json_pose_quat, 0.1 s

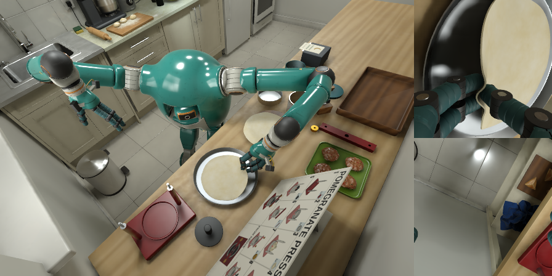R 406 -182 1157, 0 1 -100, 0 100 1, 126, tips 0 -75 146, 12 74 147, -12 74 147. L 390 318 951, 14 -51 -85, 24 -81 53, 0, tips 0 5 147, 12 -8 148, -12 -7 148. Base. Camera 806 350 1658, -59 -23 -78, -21 97 -12
{"right": {"position": [0.406, -0.182, 1.157], "rotation": [0.002, 0.001, 1.000, 0.003], "gripper": 0.126, "thumb": [0.000, -0.075, 0.146], "index": [0.012, 0.074, 0.147], "middle": [-0.012, 0.074, 0.147]}, "left": {"position": [0.390, 0.318, 0.951], "rotation": [0.272, 0.952, 0.138, 0.036], "gripper": 0.000, "thumb": [0.000, 0.005, 0.147], "index": [0.012, -0.008, 0.148], "middle": [-0.012, -0.007, 0.148]}, "base": [0.000, 0.000, 0.000]}

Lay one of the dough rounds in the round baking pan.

{"left": {"position": [0.388, 0.327, 0.967], "gripper": 0.043, "thumb": [0.000, 0.034, 0.146], "index": [0.012, -0.032, 0.147], "middle": [-0.012, -0.032, 0.147]}}
